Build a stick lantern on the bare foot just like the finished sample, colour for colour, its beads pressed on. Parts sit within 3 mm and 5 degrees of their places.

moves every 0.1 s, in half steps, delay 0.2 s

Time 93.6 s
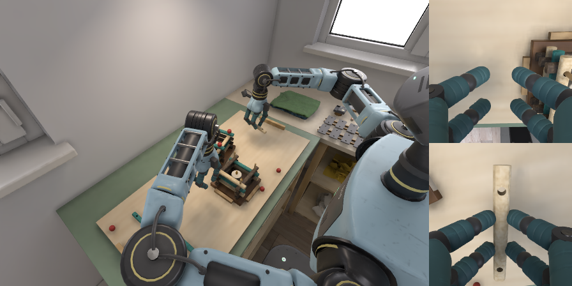C544 R541639427500600501576500565008t519488630i519513631m481512631r481487631e618590420 L487635349501600500566499575020t519518631i519482631m481482631r481518631e476587275

R446474363498482500500 L356552435500494502500
R448474363498484500500 L356550435
R450476367498486500500 L357550437500496502500
R455478377498488500500 L363546440500496502500
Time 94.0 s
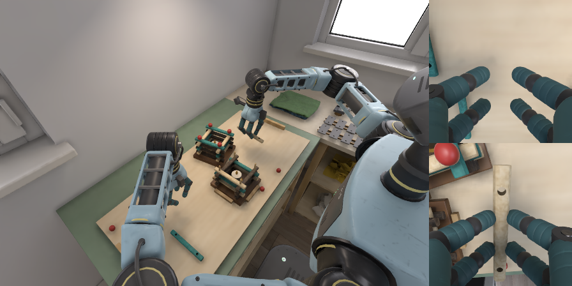C544 R532634406500600501570499572008t519488630i519513631m481512631r481487631e609586419 L464643339501600501564499577020t519518631i519482631m481482631r481518631e474591264

R462482398500490500500 L385540447
R472488424 L414528461
R485492453 L447518475
R493496476498498502500 L475508488
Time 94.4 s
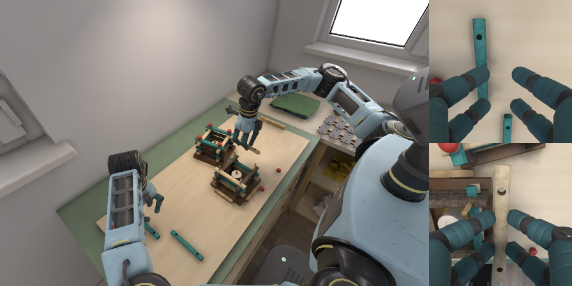C544 R525631387501600501565499576008t519488630i519513631m481512631r481487631e597584416 L443651330501600501562499578020t519518631i519482631m481482631r481518631e474595260

hold
hold
hold
hold
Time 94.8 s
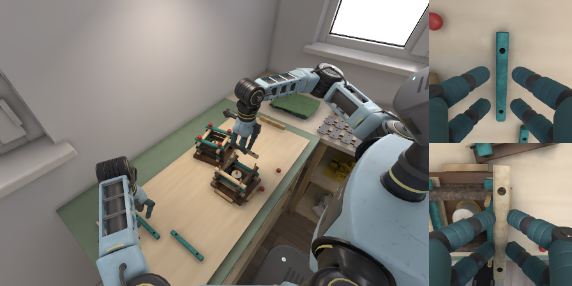C544 R523631383500600500564500577008t519488630i519513631m481512631r481487631e593583414 L438652328501600500562499578020t519518631i519482631m481482631r481518631e474596259

hold
R504500502 L502498502
L504498502
R504500502
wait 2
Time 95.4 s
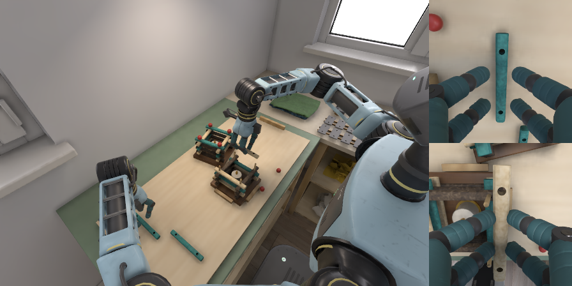C544 R524631383500600500564500577008t519488630i519513631m481512631r481487631e593583415 L438652328500600500562500578020t519518631i519482631m481482631r481518631e474596260

L502498500
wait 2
R505500488 L506504496
R507502476500498500500e494500498 L510512493e500498494
R510506465e492494496 L517524489
R510510461500496500500 L519532487500502500500
R508516468 L517538489
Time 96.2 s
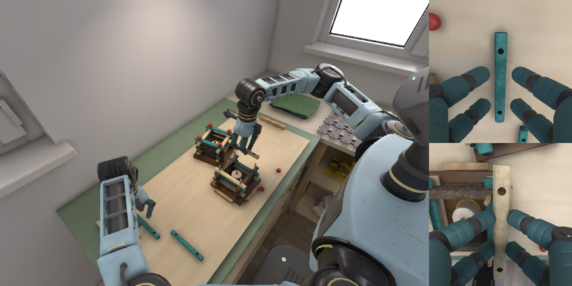C544 R524631382500600500564500577008t519488630i519513631m481512631r481487631e593583415 L439653328500600500562500578020t519518631i519482631m481482631r481518631e474596259

R505522482 L510538493
R504534492 L506532496
R504542498 L502526498
R502548500 L502516500
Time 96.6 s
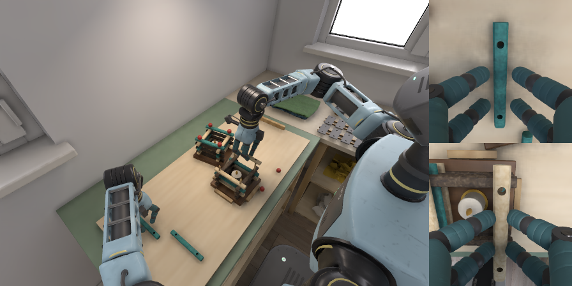C544 R525633377500600500562500578008t519488630i519513631m481512631r481487631e592583414 L441659326500600500563500578020t519518631i519482631m481482631r481518631e474597257

R502544500
R502532500
hold
R502506500
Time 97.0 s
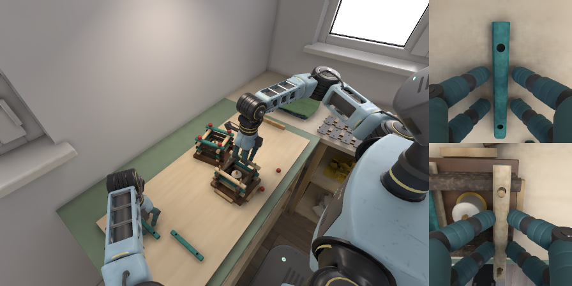C544 R525639376500600500562500578008t519488630i519513631m481512631r481487631e591586414 L441662326500600500563500578020t519518631i519482631m481482631r481518631e474598257

hold
hold
Li500499500
Rt500505498i500491497m500489496r500511496 Lt500495500i500505500m500505500r500495500
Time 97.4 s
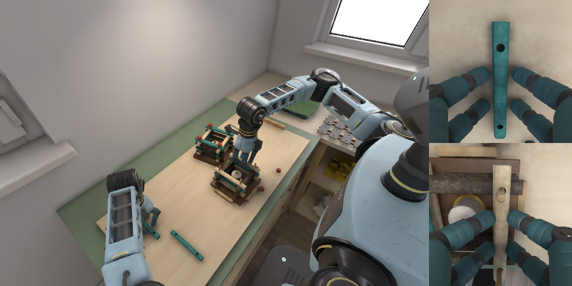C544 R525642376500600500562500578008t519488630i519513631m481512631r481487631e591587415 L441662326500600500563500578020t519518631i519482631m481482631r481518631e474598257

Rt500501500i500499500m500501500r500500501
Rt500498500i500502500m500502500r500498500 Lt500495500r500494500
Rt500496500i500504500m500504500r500496500 Lt500495500i500505500m500506500r500494500
Rt500493500i500506499m500508499r500493499 Lt500501500i500501500r500494500
Rt500493501i500506500m500507500 Lt500501500i500500499m500506500r500494500
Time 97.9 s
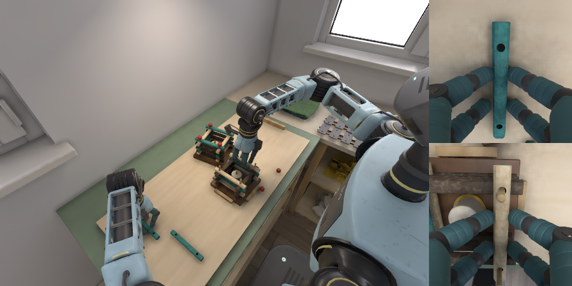C544 R525642376500600500562500578013t519486630i519515631m481514631r481485632e591587415 L441662326500600500563500578012t519514631i519485631m481483632r481513631e474598257

Rt500496501i500504500 Lt500498499i500503499m500503499r500498499
Rm500502500 Lt500492498i500510497m500511496r500491496
Rt500499500 Lt500488495i500517493m500518492r500484492
Lt500486494i500521490m500523489r500480489
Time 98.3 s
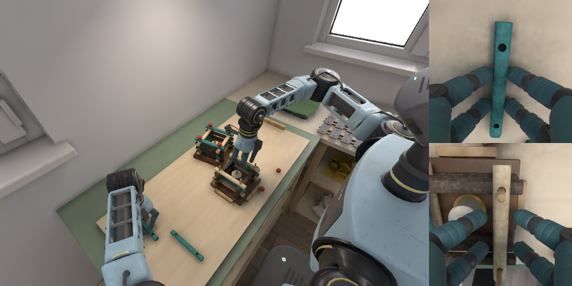C544 R525642376500600500562500578025t519480631i519521631m481521631r481479631e591587415 L441662326500600500563500578011t519513631i519486631m481483632r481511632e474598257

R502494500 L504494500i500521490r500481490
R502484500 L504480500t500488495m500521491
R506466500500502500500 L512464507500496500500m500521491r500482491
R510444499500508500500 L525454518500492500500
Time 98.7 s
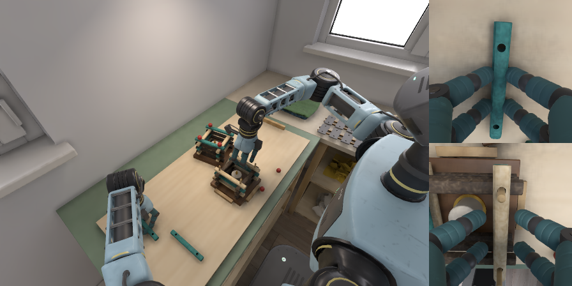C544 R525642376500600500562500578026t519479631i519521631m481521631r481479631e591587415 L441662326500600500563500577008t519511631i519487631m481485631r481509631e474598257

R528434500500518500500 L552446537500478500500
R552434499500530500500 L583442561500456500500
R582450501500546500500 L608438579500434500500
R608470502500564500500 L621434591500416500500
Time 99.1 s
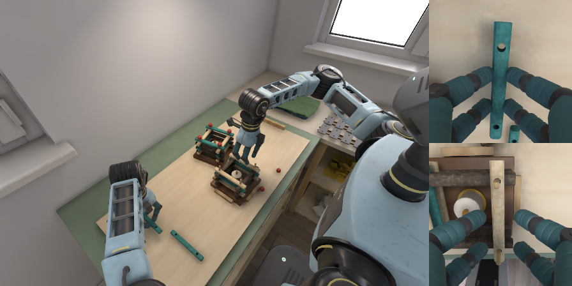C544 R527634376500600500566500575026t519479631i519521631m481521631r481479631e592584415 L445655329500600500558500581008t519511631i519487631m481485631r481509631e474596258

R624494503500578500500 L629432596500402500500
R632518502500586498500e615504519 L631432596500392500500e511464587
R626544502500586498500 L631432596500386498500e518460593
R612572501498580498500 L629432596500384498500
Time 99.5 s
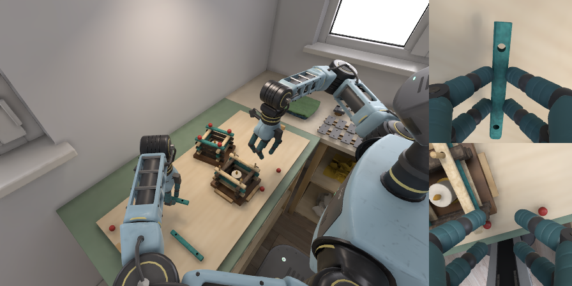C544 R543629377499600500587501548026t519479631i519521631m481521631r481479631e605582418 L463645344500600500517500599008t519511631i519487631m481485631r481509631e474593266

R586588499498564498500 L629432596500388498500
R560596498498542498500 L629434596500394500500
R536586496500524498500 L621442589500410500500
R518566497 L609458581502428500500
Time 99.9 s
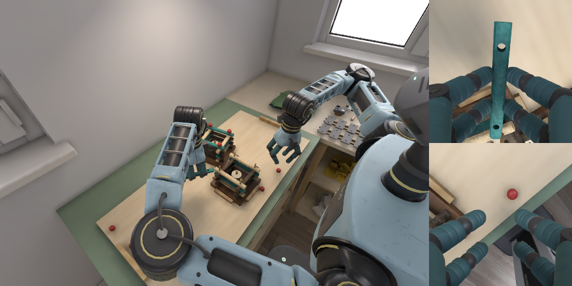C544 R559640377499600500600501509026t519479631i519521631m481521631r481479631e622585420 L484634359500600500457500590008t519511631i519487631m481485631r481509631e478586281

R508542496 L585482561502450498500
R502522496500500500500 L558506540502470498500
L531518520
R500502498
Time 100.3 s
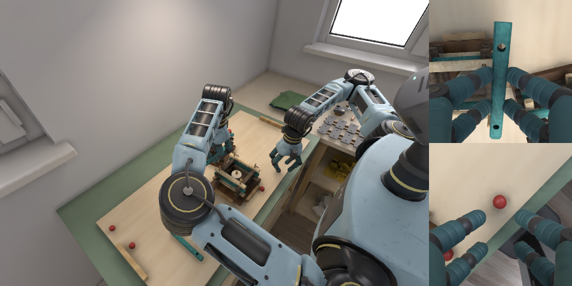C544 R563651377500600500600500502026t519479631i519521631m481521631r481479631e625591420 L500628372500600500426500567008t519511631i519487631m481485631r481509631e485581296

hold
hold
Li500522490r500483492
L500500496
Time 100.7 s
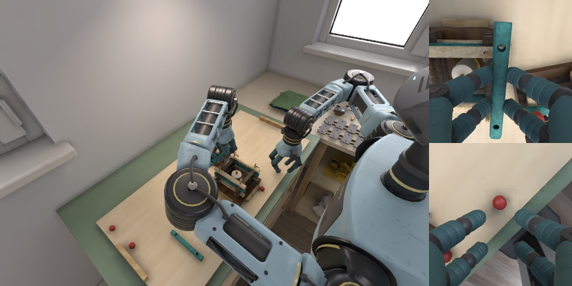C544 R563652377500600500600500502026t519479631i519521631m481521631r481479631e625591420 L503630374500600500423500564008t519511631i519487631m481485631r481509631e487582299

hold
L500500496500498500500
hold
hold
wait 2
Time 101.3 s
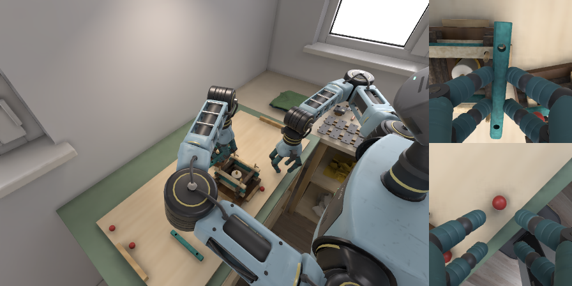C544 R563652377500600500600500502026t519479631i519521631m481521631r481479631e626591420 L503630374500600500423500564008t519511631i519487631m481485631r481510631e487582299

hold
R500498496
R498498496 L498500496
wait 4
L514500501500498500500
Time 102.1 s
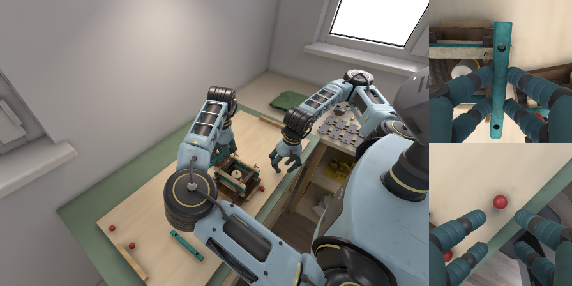C544 R563651377500600500600500502026t519479631i519521631m481521631r481479631e625591420 L503631374500600500423500563008t519511631i519487631m481485631r481510631e487582299

L528504504500496500500
L538510506500494500500
L538516506500494500500
L528524504
L514528501t500487494i500522488
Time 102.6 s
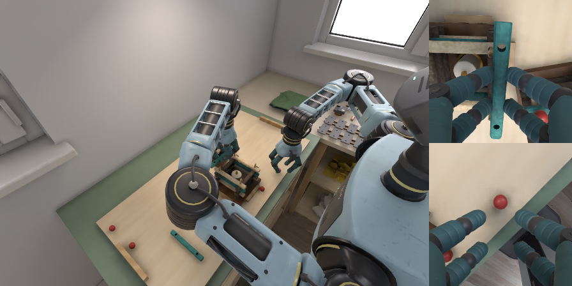C544 R562651377500600500600500502026t519479631i519521631m481521631r481479631e625591420 L506631374500600500422500562008t519511631i519487631m481485631r481510631e488583300

L506536498
L502538498
L500530498
hold
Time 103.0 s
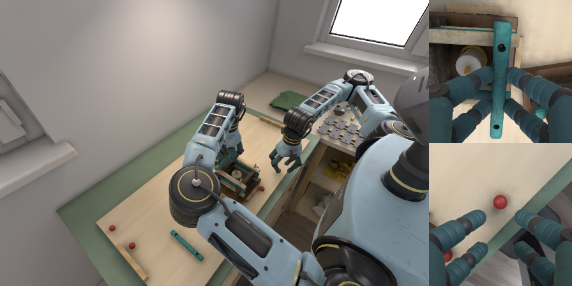C544 R563651377500600500600500502026t519479631i519521631m481521631r481479631e625591420 L509636375500600500421500561008t519512631i519487631m481485631r481510631e488584301

L500506496i500522489m500520492
hold
hold
hold
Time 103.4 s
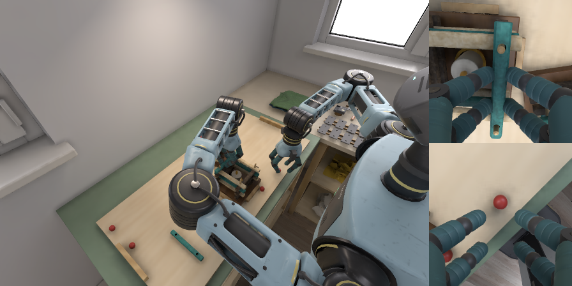C544 R563651377500600500600500502026t519479631i519521631m481521631r481479631e625591420 L509639375500600500421500561008t519512631i519487631m481485631r481510631e488586301

Lt500493497i500512495m500510496r500491496
Lt500499500i500499500m500500499r500499500
Lt500502500i500498500m500498500r500502500
Lt500504500i500496500m500496500r500504500
Lt500505500i500496500m500496500r500504500
hold
Li500499500m500500499r500505500
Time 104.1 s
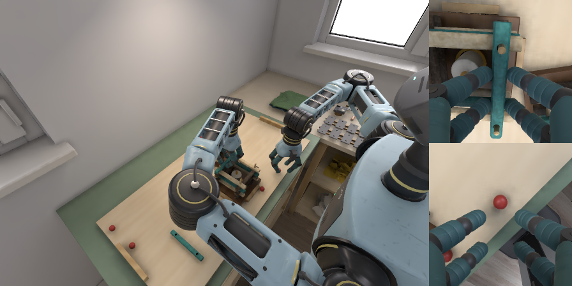C544 R563651377500600500600500502026t519479631i519521631m481521631r481479631e625591420 L509639375500600500421500561014t519514631i519484631m481482632r481512632e488586301

Lm500501500
L500490498
L500474498m500501500
L497454490500506500500
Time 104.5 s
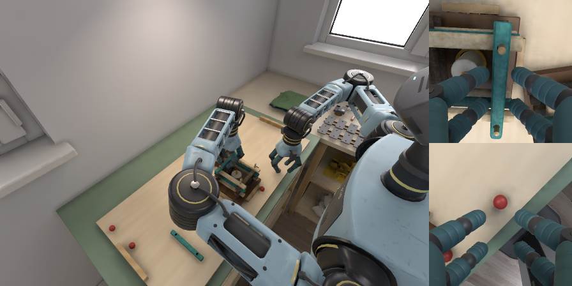C544 R563651377500600500600500502026t519479631i519521631m481521631r481479631e625591420 L509639375500600500421500561020t519518631i519482631m481481631r481517632e488586301

L487436475500514500500
L471442446500532500500
L451466413502554500500
L435502382500576500500
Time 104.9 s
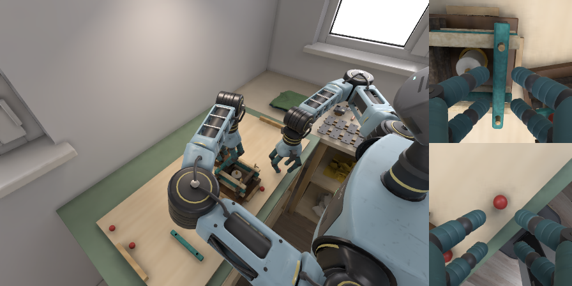C544 R563651377500600500600500502026t519479631i519521631m481521631r481479631e625591420 L509635375500600500421500562020t519518631i519482631m481481631r481518632e488584300

L424532363500598500500
L419552353498612500500
L417562351498624502500
L419566351498626502500e475540340
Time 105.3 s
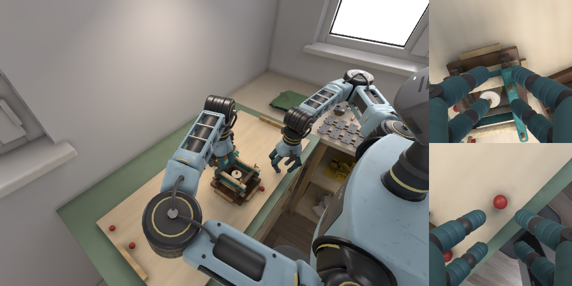C544 R563651377500600500600500502026t519479631i519521631m481521631r481479631e625591420 L501631362500600501443499582020t519518631i519482631m481481631r481518632e479584285

L419566349498626502500e492538339
L421566351498616500500e507534342
L422562357498602500500e521528353
L433554378498580500500
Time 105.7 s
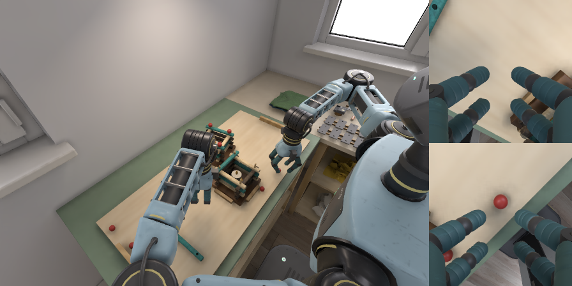C544 R562651377500600500600500502026t519479631i519521631m481521631r481479631e625591420 L488640339500600501504499600020t519518631i519482631m481481631r481518632e474591260

L449540407498556500500
L470526438498534500500
L484514467
hold
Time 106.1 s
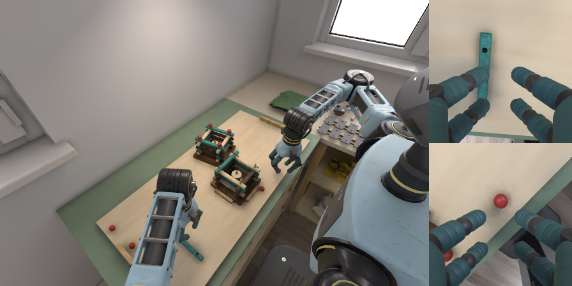C544 R562651377500600500600500502026t519479631i519521631m481521631r481479631e625591420 L475650316500600501558499582020t519518631i519482631m481481631r481518632e478595239

hold
hold
hold
hold
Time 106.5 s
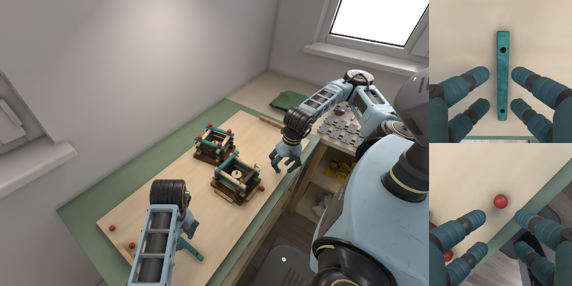C544 R562651377500600500600500502026t519479631i519521631m481521631r481479631e625591420 L473652312500600500564499577020t519518631i519482631m481481631r481518632e479596235

L502498500
L504498502
hold
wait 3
L508510494
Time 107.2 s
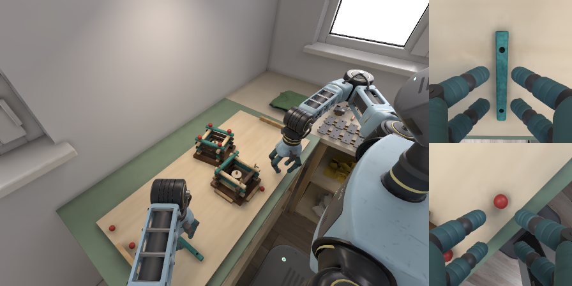C544 R562651377500600500600500502026t519479631i519521631m481521631r481479631e625591420 L473652312500600500563500577020t519518631i519482631m481481631r481518632e479596236

L515524491
L517538489
L517546491
L510546493
L506538496
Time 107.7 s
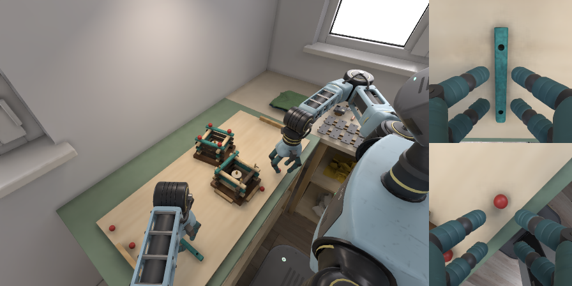C544 R562651377500600500600500502026t519479631i519521631m481521631r481479631e625591420 L475655311500600500563500577020t519518631i519482631m481481631r481518632e479596235

L502524498
L502512498
hold
hold
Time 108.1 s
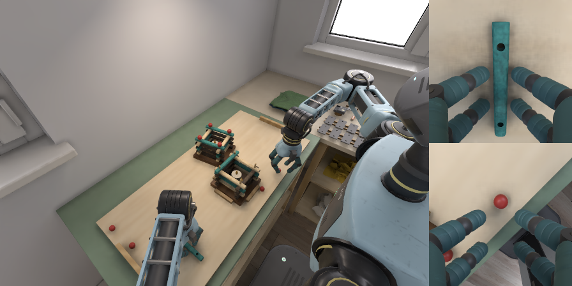C544 R562651377500600500600500502026t519479631i519521631m481521631r481479631e625591420 L476661310500600500563500577020t519518631i519482631m481481631r481518632e479598234

Lt500495500i500505500m500505500r500494500
hold
Lt500495500i500505500m500506500
Lt500495500i500505500m500506500r500493499
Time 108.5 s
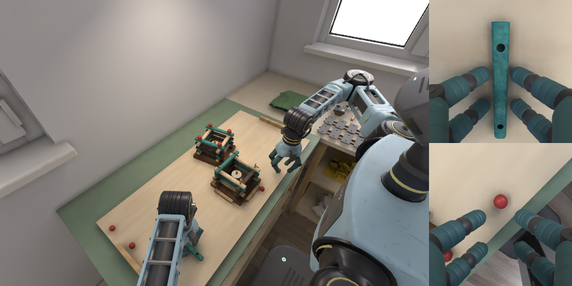C544 R562651377500600500600500502026t519479631i519521631m481521631r481479631e625591420 L476662311500600500563500577015t519515631i519484631m481483631r481518632e479598234

L500502498500500502500t500500499i500501500m500506500r500492499
Lt500501500m500503500
Lt500495499i500506498m500505498r500494498
L500504498t500489496i500514494m500512494r500487494
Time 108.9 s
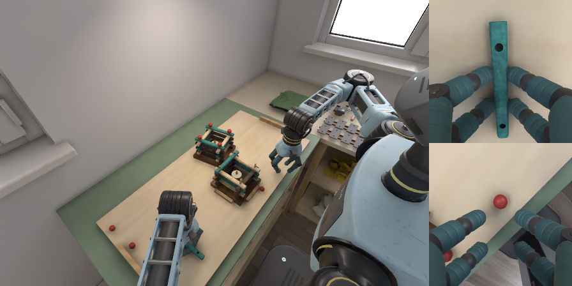C544 R562651377500600500600500502026t519479631i519521631m481521631r481479631e625591420 L476662311500600500563499577011t519513632i519486632m481488632r481515632e479598234

Lt500485494i500520491m500519490r500480490
Li500521490m500519490r500478490
L500500496r500479490
L500486496
L502466500500496500500
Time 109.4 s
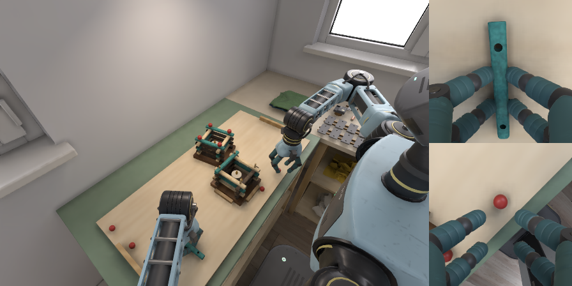C544 R562651377500600500600500502026t519479631i519521631m481521631r481479631e625591420 L476662311500600500563500577008t519512631i519487631m481489631r481514631e479598234

L513432511500484500500
L528404528500468500500
L553394557500442500500
L577402583500420500500e472462593
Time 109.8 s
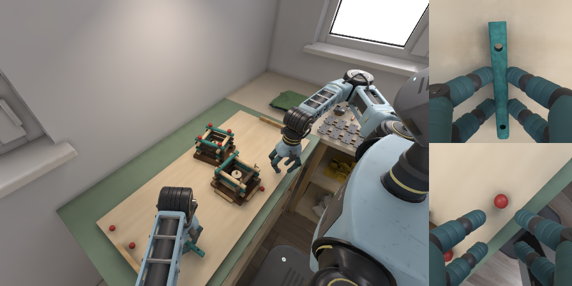C544 R562651377500600500600500502026t519479631i519521631m481521631r481479631e625591420 L476658311500600500562500579008t519512631i519487631m481489631r481514631e480597234

L596418604500398500500e473456623
L607430613500384500500e480456639
L611438617500376500500e493452650
L613442619500374498500
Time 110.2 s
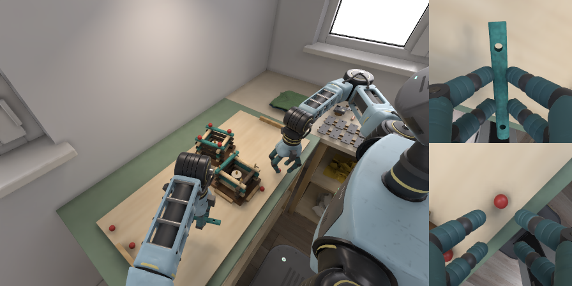C544 R562651377500600500600500502026t519479631i519521631m481521631r481479631e625591420 L488641324499600500521500598008t519512631i519487631m481489631r481514631e476592246

L613444621502378498500
L611448619502386498500
L604460608502406500500
L591476592502428500500
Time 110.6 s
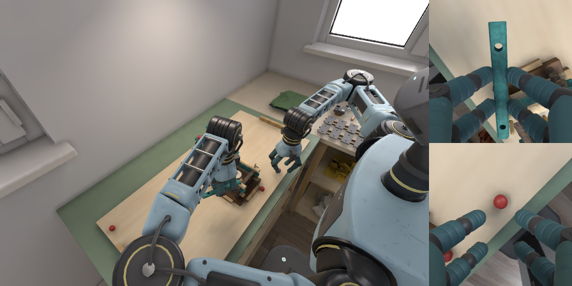C544 R562651377500600500600500502026t519479631i519521631m481521631r481479631e625591420 L505632343499600500456500590008t519512631i519487631m481489631r481514631e476584270

L564500566502454500500
L538520538502474498500
L517522517
hold
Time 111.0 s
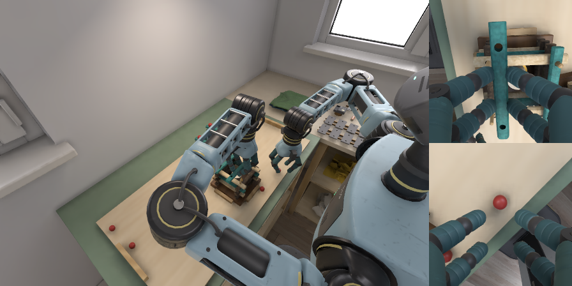C544 R563651377500600500600500502026t519479631i519521631m481521631r481479631e625591420 L519628357499600499425500566008t519512631i519487631m481489631r481514631e483579290

L502506500502498500500
hold
hold
hold
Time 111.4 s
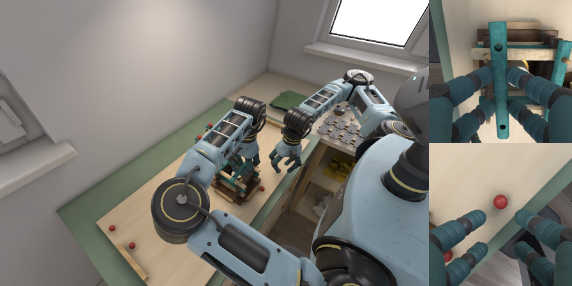C544 R562651377500600500600500502026t519479631i519521631m481521631r481479631e625591420 L520631359500600500423500564008t519512631i519487631m481489631r481514631e484580292

R500506498 L514500501502504500500
R500516498 L528502504502508498500
R502528498 L538508506500510500500
R502536500 L536516504500510500500
R500538500 L526522504500508500500
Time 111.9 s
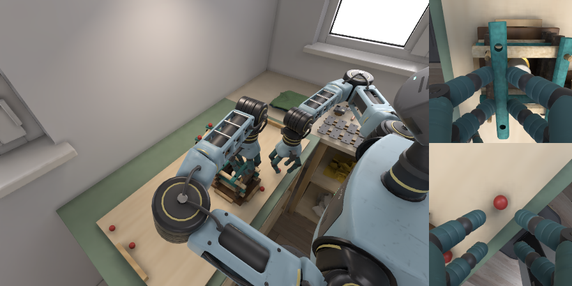C544 R562652377500600500600500502026t519479631i519521631m481521631r481479631e625591420 L522631359500600500424499565008t519512631i519487631m481489631r481514631e484580293

R500536498 L514528499
R500532496 L506534498
R500524498 L502540496
R500516498 L500532498r500481491
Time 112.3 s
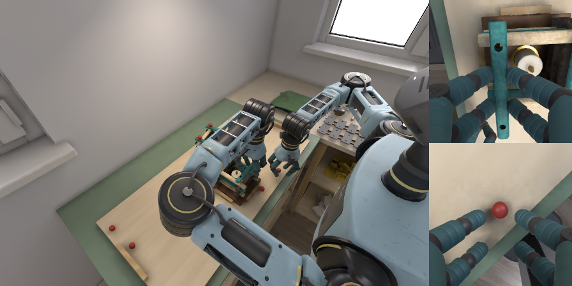C544 R563658377500600500600500502026t519479631i519521631m481521631r481479631e625594420 L526634360499600500427499568008t519511631i519487631m481489631r481514631e485581296

hold
hold
hold
hold
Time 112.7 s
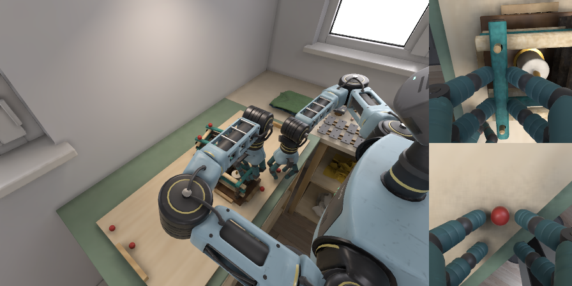C544 R563661377500600500600500502026t519479631i519521631m481521631r481479631e624595421 L526639360500600500427500569008t519511631i519487631m481489631r481514631e485584296

hold
Rt500504500i500495500m500495500r500504500 Lt500490496i500516493m500514493r500485494
Lt500497499i500505498m500505498r500495498
Rt500504500i500495500m500495500r500504500 Lt500501500i500499500m500499500r500501500
Rt500504500i500495500m500495500r500504500 Lt500503500i500497500m500497500r500503500
Rt500504500i500495500m500495500r500504500 Lt500505500i500495500m500495500r500505500
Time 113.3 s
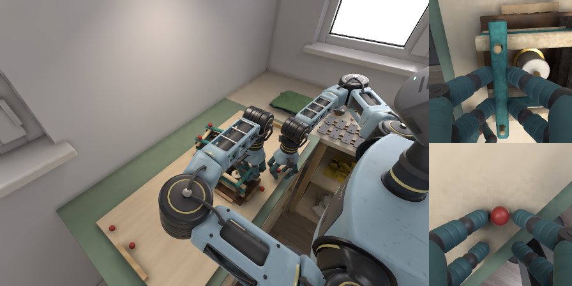C544 R563662377500600500600500502022t519481631i519519631m481519631r481480631e624595421 L526639360500600500427500569009t519512631i519487631m481489631r481514631e485584296

Rt500502500i500499500r500504500 Lt500509500i500492500m500491500r500508500
Rt500502499i500496498m500498499r500502499 Lt500507500i500495500m500493500r500505500
Rt500505498i500490496m500493497r500506497 Lt500503500r500502500
Rt500509497i500485494m500488495r500511496
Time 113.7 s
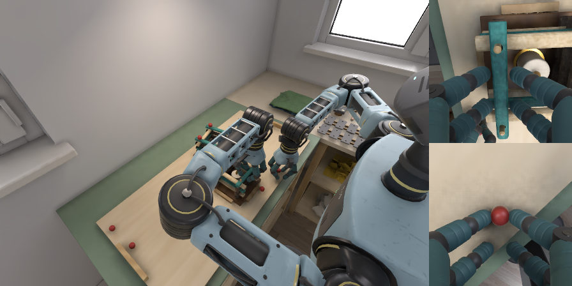C544 R563661377500600500600500502015t519484631i519515632m481513631r481486631e624595421 L526640360500600500427500569020t519518631i519481631m481483631r481519631e485584296

Rt500509497i500485494m500489495r500511496
R500498498t500510496i500485494m500492496r500508497 L500496498
R500488498m500494497 L500482498
R500476498 L498466496
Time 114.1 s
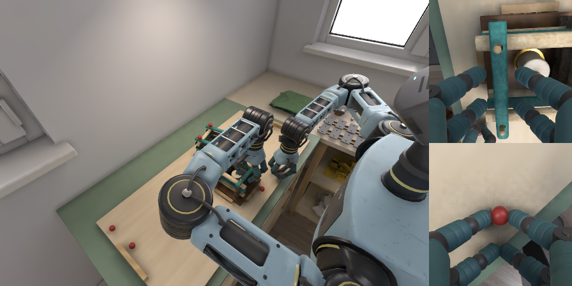C544 R563662377500600500600500502012t519485631i519514631m481505628r481493628e624595421 L526640360500600500427500569026t519521631i519479631m481479631r481521631e485584296

R498452498e504476500 L483452491500504500500
R494430498e498466498 L459446482500510500500
R476406497500498500500 L418462467500518500500
R456394495 L382486455500528500500
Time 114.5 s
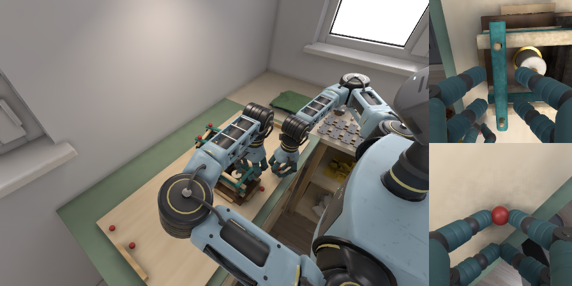C544 R563659377500600500600500502012t519486630i519514631m481505628r481493628e625594420 L526636360500600500427500569026t519521631i519479631m481479631r481521631e485582295

R430396496500496500500 L353508445500538500500
R408406495500494500500 L339520440500546500500e462522400
R390424495500494500500 L335522438500552502500
R380440495500494500500 L334524436500558502500
